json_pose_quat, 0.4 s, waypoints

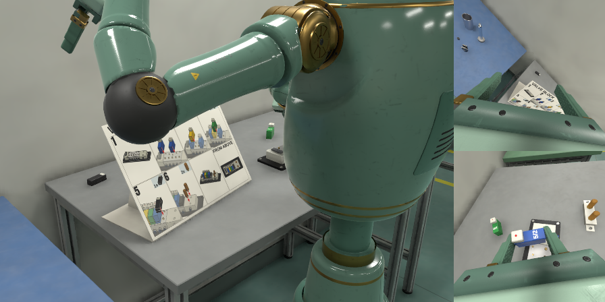R 416 -387 130, 20 -73 -65, -96 -27 1, 57. L 361 423 511, 72 2 -70, 36 -87 34, 110. Base. Camera -398 892 624, 61 -69 -38, -75 -66 0
{"right": {"position": [0.416, -0.387, 0.130], "rotation": [0.257, 0.725, -0.546, 0.331], "gripper": 0.057}, "left": {"position": [0.361, 0.423, 0.511], "rotation": [0.092, 0.889, 0.239, 0.380], "gripper": 0.110}, "base": [0.000, 0.000, 0.000]}

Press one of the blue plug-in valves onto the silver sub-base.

{"right": {"position": [0.393, -0.361, 0.096], "rotation": [0.307, 0.634, -0.647, 0.291], "gripper": 0.047}}
